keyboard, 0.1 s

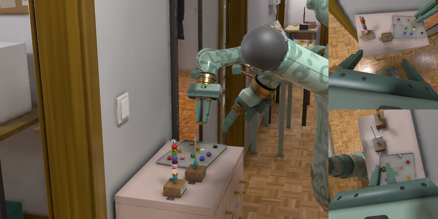R 115 456 1548, -15 88 -44, -95 -1 32, 16. L 199 394 1303, -43 83 37, 66 0 76, 110. Camera 617, -1 26 97, 100 2 0

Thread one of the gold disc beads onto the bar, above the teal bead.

R> a4 r8 s21 x5
